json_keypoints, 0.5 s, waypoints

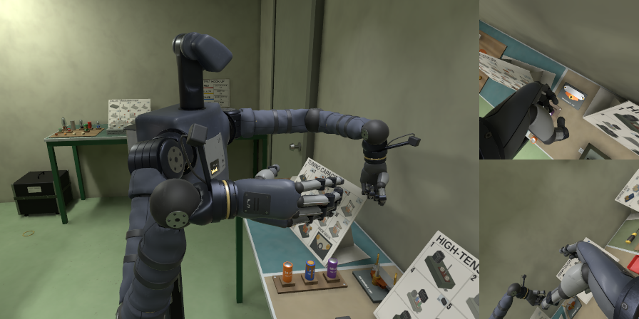R 423 -315 510, 32 95 -4, 95 -32 -1, 96, tips 15 -12 123, 21 106 124, 4 106 125, -13 107 122, -28 104 102. L 602 117 280, 14 -55 -82, -3 -83 56, 17, tips 17 -25 106, 17 -69 108, 6 -44 74, -10 -40 66, -21 -38 59. Base. Camera 489 -833 711, -32 89 -32, 94 33 0
{"right": {"points": [384.5, -428.8, 514.8, 368.1, -296.6, 511.1, 478.0, -333.9, 509.4], "thumb": [14.9, -12.0, 123.1], "index": [21.1, 105.6, 124.2], "middle": [3.9, 106.3, 125.3], "ring": [-12.5, 106.7, 121.6], "little": [-28.1, 104.4, 102.2]}, "left": {"points": [585.2, 183.1, 378.0, 601.2, 101.3, 289.8, 602.3, 131.7, 269.4], "thumb": [16.6, -24.7, 106.3], "index": [17.1, -69.1, 107.9], "middle": [6.2, -43.6, 74.2], "ring": [-10.0, -40.5, 65.7], "little": [-21.4, -38.5, 59.1]}, "base": [0.0, 0.0, 0.000]}

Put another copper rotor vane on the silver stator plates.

{"right": {"points": [384.8, -429.0, 514.6, 368.4, -296.8, 510.9, 478.2, -334.1, 509.2]}, "left": {"points": [581.7, 209.4, 369.9, 586.2, 114.8, 294.0, 594.9, 141.4, 270.2], "thumb": [16.7, -25.3, 106.3], "index": [17.3, -68.5, 107.1], "middle": [6.2, -43.5, 73.9], "ring": [-10.0, -40.4, 65.6], "little": [-20.9, -38.5, 58.9]}}
